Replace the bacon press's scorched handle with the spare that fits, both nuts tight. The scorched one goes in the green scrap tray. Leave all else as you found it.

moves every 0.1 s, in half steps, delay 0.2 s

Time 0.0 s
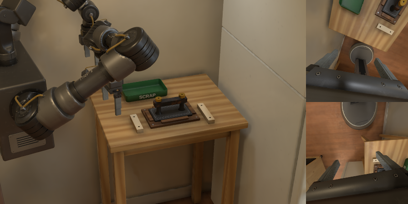C530 R458723634500600500454500589110e486641580 L432714709500600500546500411110e375611720

hold
R505504493500514500500e497492490 L501500494
R512510483500536500493e494488477 L500502487500500497500e502502506
R521520468500564500500e504500463 L501504476502500496500e503506510
R528528455500590500495e516518452 L502506468503500495500e507510512
R533534445500606500500e512516444 L504506463505500493500e512510511
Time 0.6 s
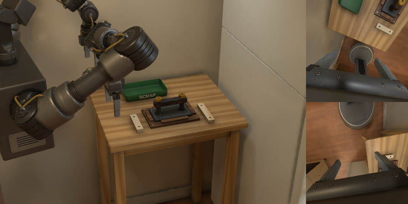C530 R460725631500600500477500597103e486640576 L432714706502600501546500411110e375611721

R536534443500612500495e507506441 L506506462504500492500e514508512
R536534443500616500500e508512440 L503506462504500492500e517508509
R536534443500618500495e511524440 L500506462504500492500e521510507
R536536443500616500500e512532442 L502506460502500493500e524512504
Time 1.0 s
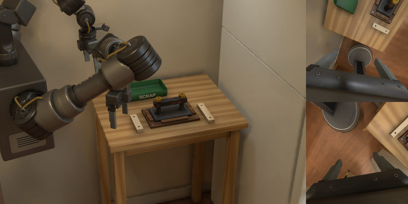C530 R467732620500600500552500585093e488643564 L433716699507600504546500411110e378613723

R538536442499614498495e511532443 L505506461502500493500e525512503
R536536443499616498500e508534443 L503506462503500495500e530512499
R536534443500616500495e507534441 L503506462505500493500e530512496
R538534445500616500500e503536439 L503506462504500492500e528506488
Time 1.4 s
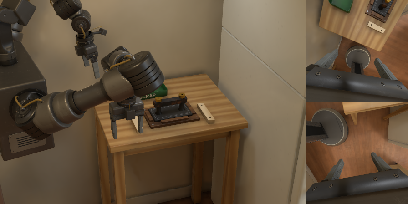C530 R476741607500600500600500508078e490650552 L433717690512599507546500411110e383615723

R538534445500614500495e500536442 L503506462504500492500
R536536443499616498500e498536443 L503506462502500493500
R535536441499616498495e495536443 L503504462502500493500
R535534444499616498500e494536441 L503504462504500492500
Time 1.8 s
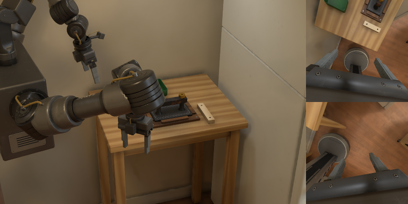C530 R483747596500600500580500440073e490658539 L434718683517598509546500411110e388616718

R536534446500614500495e491538443 L503506462504500492500
R536534443500616500500e488538446 L503506462502502493500
R536536443500616500495e485534448 L503506462503500495500
R535534447499610498500e486534453 L503506462505500493500
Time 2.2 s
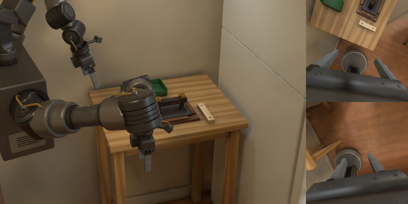C530 R490754585499600500510500401063e489666527 L435719675522597511546500411110e392614710

R533530451499602498500e486532460 L503506462504500492500
R528524458499588498500 L503506462504500492500
R522520467500568500497 L501506463502500493500
R515516478500550500500 L502504468502500493500
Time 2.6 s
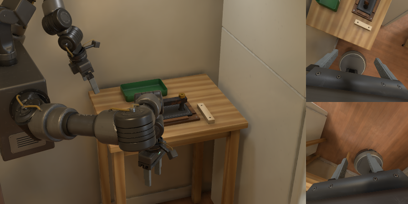C530 R498761574500600500436500423055e486672518 L436721666528595515546500411110e394613699

R510510484500534500500 L503502475
R505504491499520498500 L502502486500500497500
hold
R500500500
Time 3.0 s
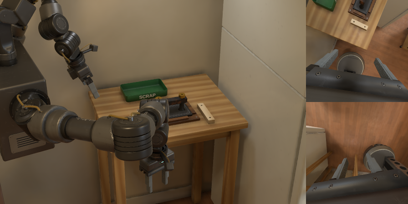C530 R500763570500600500421500438055e484675515 L436721661530594516546500411110e396613692

L498500501
hold
L499498498
R500492500e501488502 L500492500e498490494
R498478501e500474500 L500480500e499478496
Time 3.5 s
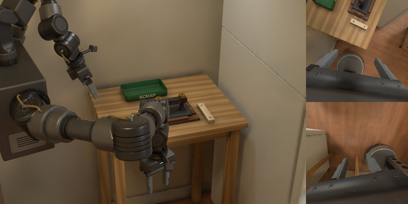C530 R500763570500600500421500439055e484675515 L436722661530594515546500411110e396613692

R500464503e500462500 L500464500e500464497
R498454501e500456500 L498452501e498456501
R500444500e499450498 L498444501e492450503
R500444500e498450497 L500446500e494452502
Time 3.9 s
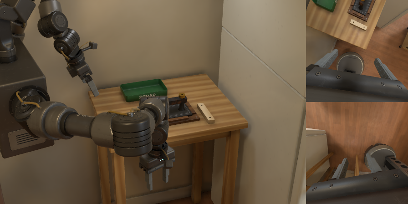C530 R500758571500600500421500439055e484668516 L436716661530594515546500411110e395606692

R500452500e499454498 L500452500e498456501
R500456500e500456500 L500456500e502458499
R500458500e500456500 L500458500e502458499
R500458500e500458500 L500460500e503458498
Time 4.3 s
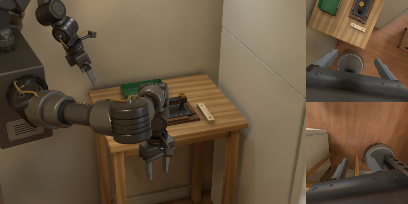C530 R500747570500600500421500439055e484659515 L436705661531594515546499411110e394596692

R500456500e500456500 L498456501e502456499
R500456500e500456500 L498456501e502456499
R500454500e500454500 L500454500e500456500
R500456500e500456500 L500458500e502458499
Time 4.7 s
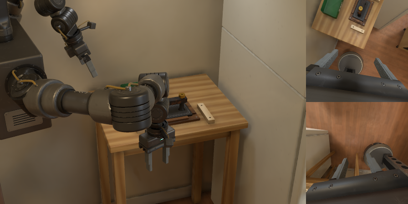C530 R500737570500600500421500439055e484649515 L436695661530594515546500411110e394587692

R500460500e500458500 L500460500e503458498
R498470501e504462502 L498470501e511462494
R498482501e501476502 L500482500e509476495
R500494500
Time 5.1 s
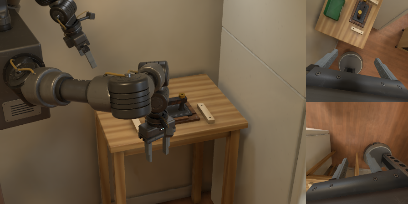C530 R500730570500600500421500439055e484641515 L436688661530594515546500411110e395578692

hold
hold
hold
L498498501
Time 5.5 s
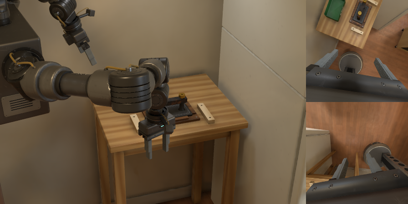C530 R500728570500600500421500439055e484640516 L436687661530594515546500411110e396577692

Le487492487
Le471482467
Le460478453
Le458478447
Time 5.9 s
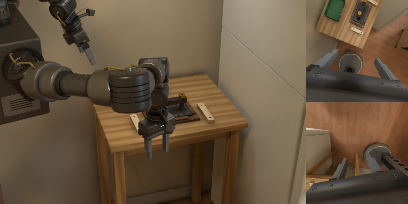C530 R500728570500600500421500439055e484640516 L436687661530594515546499411110e393576689

Le465486456
hold
hold
hold
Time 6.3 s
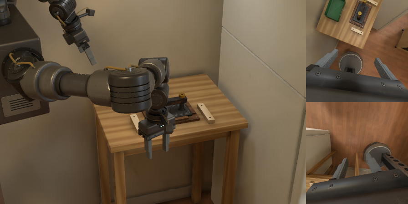C530 R500728570500600500421500439055e484640516 L436686661531594516546500411110e386572680

B504500500
B515500500
B531500500
B542500500
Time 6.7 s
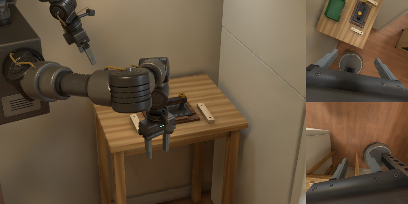C530 R500728571500600500421500439055e486640517 L436686662531594515546500411110e388572682

B544500500
B534500500
B518500500
B504500504
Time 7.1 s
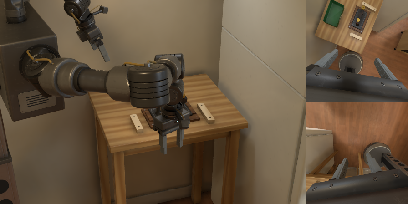C530 R516729579500600500421500439055e501640524 L453687670530594515546500411110e403573689

B499500512
B498500524
R502498506 B499500535
B500500545
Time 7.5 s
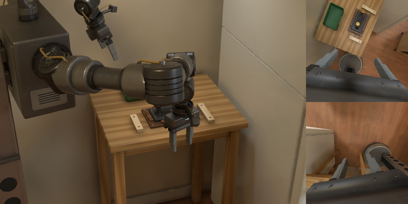C530 R517728583501600500423501436055e505640528 L450686671531594517549500413110e402572690

L512506511 B501500554
R498500501 B501500562
L489496496502500499500 B500500568
L490496497 B500500573
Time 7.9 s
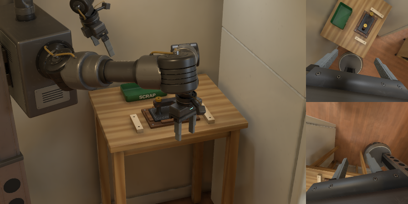C530 R525729606500600500434500425055e519640549 L446687684527594521562500421110e392573694

R500498503 B500500579
R504502505 B500500582
B500500583
B500500582
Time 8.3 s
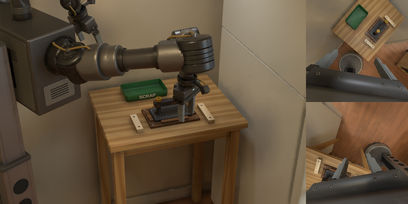C530 R525728634500600500449500414055e533640582 L432686695523594526576500435110e377572694

B500500579
B500500576
B500500572
B500500566
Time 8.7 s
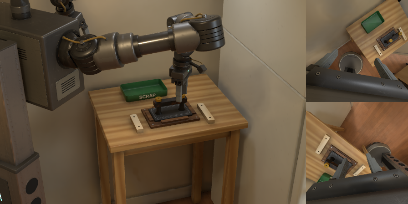C530 R518728672500600500474500403055e539640619 L412686706515594531590500457110e362572691

B500500558
B500500549
R499498496 B500500540
B500500530
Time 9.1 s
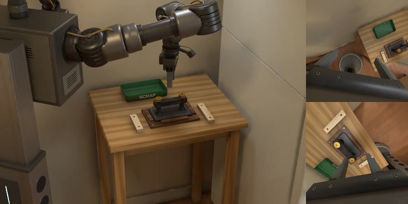C530 R508728696500600500491500400055e538640647 L398687711509594533596500474110e351572687

L502500499 B500500519
B500500509
R503500498 L504500499
hold
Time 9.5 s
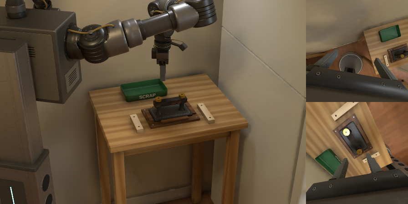C530 R504728704500600500498500400055e537640657 L393687712507594534598500480110e347572685

hold
hold
hold
R497506500500524500500
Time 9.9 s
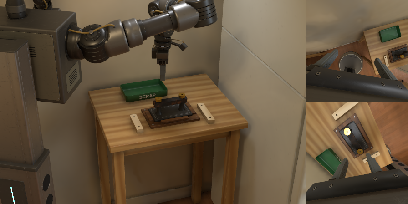C530 R504728703500600500498500400055e537640657 L394687711507594534598500480110e347573685

R496514498500550500500
R493524495500578500500
R492530493500600500497e501514507
R492534493500612500500e501514507
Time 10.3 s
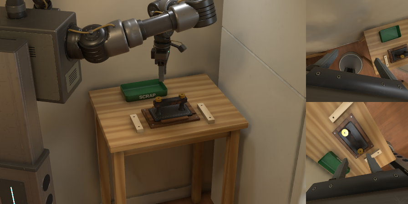C530 R503731703500600500467500406055e537642657 L393687711507594534598500480110e347573685

R491534495500618500500e502514506
R489534493500618500500e502518506
R489534493500618500500e500518510
R491532495500608500500e500518510
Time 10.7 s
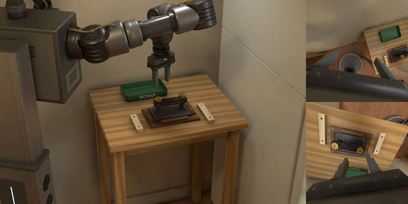C530 R502738702500600500408500460052e537645659 L393687712507594534598500480110e347573685

R493528495500598500500e499516508
R493526495500584500500e501516504
R495524497500564500500e501514504
R496520498502536499500e499512506
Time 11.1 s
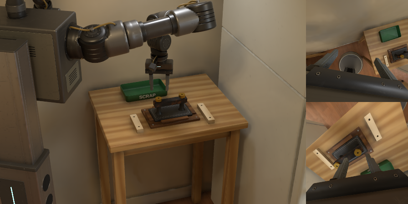C530 R500744700500600499404500529052e537648661 L393687712507594534598500480110e348573685

R499518498502516499500e501510502
Re502506499
R500504500
hold
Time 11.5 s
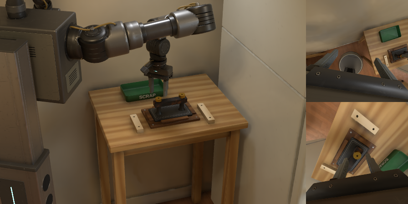C530 R500748700500600500411500545052e537650662 L393687711507594534598500480110e347573685

hold
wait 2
Re503514495
Re507522489
R500500500
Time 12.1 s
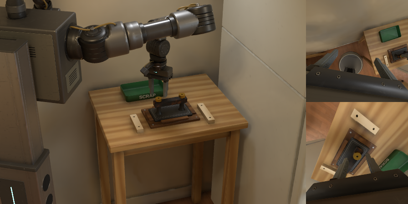C530 R500748700501600500410500544052e537651662 L393687712507594534598500480110e347573685

hold
hold
R498502501500500500493
R500512500
R500524500500500500490
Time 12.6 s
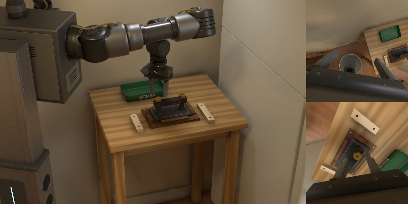C530 R500748700500600500410500545052e537653661 L393687711507594534598500480110e347572685

R500530500
R501528502
R500520503
R498512501501500502478
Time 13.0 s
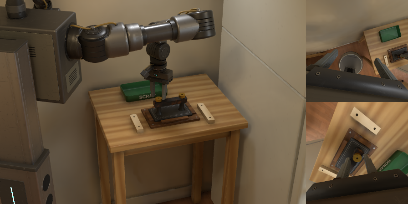C530 R500753700500600500410500545040e537656662 L394687711507594534598500480110e347572685

R500506500
R500502500500496500500
R500502500498474501500
R500502500498446501500
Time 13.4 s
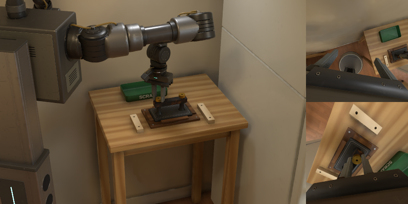C530 R500755701500600500410500544027e537657662 L393687711507594534598500480110e347572685

R500502500500418500500
R502502499500398500500
R502502499500390500500
R502502499500388500500e498494504
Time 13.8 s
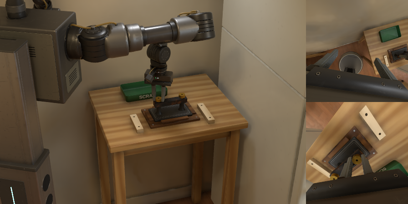C530 R500755701500600500400500503027e537657662 L393687711507594534598500480110e347573685

R502502499500388500500
R502502499500386500500
R502502499500388500500
R502502499500388500500e498494504
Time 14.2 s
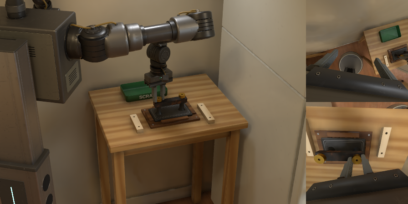C530 R499755701500600500428500431027e537657663 L393687711507594534598500480110e348572685

R503502500500388500500
R503502500500388500500
R503502500500388500500
R503502500500388500500e500496500
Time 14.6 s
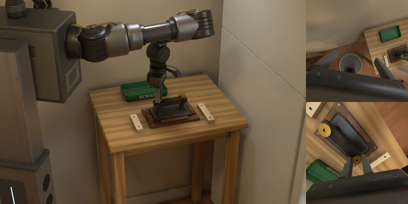C530 R499755701500600500498500400027e537656663 L393687711507594534598500480110e348572685

R503502500500388500500
R503502500500388500500
R503502500500386500500e502508496
R501502502500386500500
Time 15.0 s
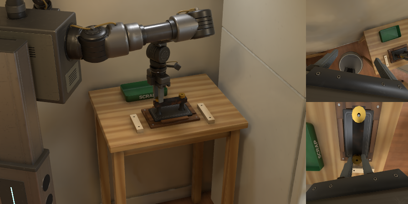C530 R499755700500600500570500428027e537656663 L393687711507594534598500480110e347573685

R501502502500388500500
R501502502500390500500
R501502502500388500500
R501502502500388500500
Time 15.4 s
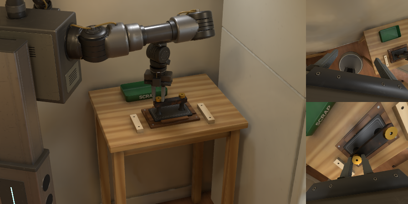C530 R500755700500600500600500501027e537656663 L393687711507594534598500480110e347572685

R501502502500388500500e498492504
R501502502500388500500
R501502502500388500500
R500502500500388500500
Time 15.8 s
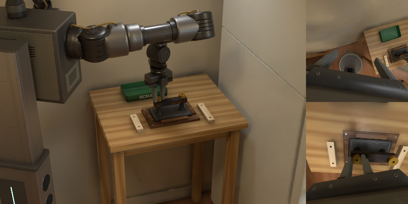C530 R500755701500600500562500578027e537655663 L393686711507594534598500480110e348572685

R500502500500388500500
R500502500500390500500e497496505
R500502500500406500500
R500502500500428500500
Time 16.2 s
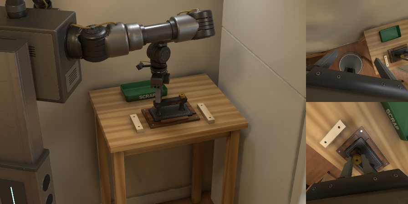C530 R500755701500600500498500600027e537655663 L393687711507594534598500480110e348572685

R500502500500456500500
hold
hold
hold
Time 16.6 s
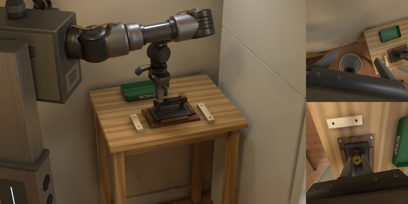C530 R500755701500600500455500589027e537655663 L393687711507594534598500480110e347573685

R500500500500500500500
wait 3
R500502500500528500510
R500502500500558500509
R500502500500586500500
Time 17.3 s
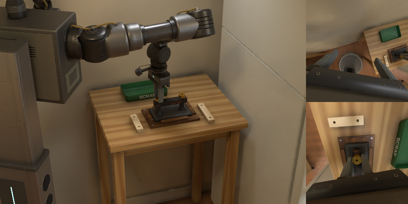C530 R500755701500600500456500590027e537655663 L393687711507594534598500480110e347573685

R500502500500602500500
R500500500500610500500e500498500
R500500500500612500500
R498498501500610500500
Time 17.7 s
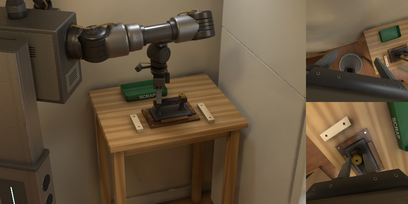C530 R500755701500600500527500596036e537656663 L394687712507594534598500480110e347573685

R499500498500612500500
R500500500500614500500e498502501
R500500500500612500500
R498498501500612500500
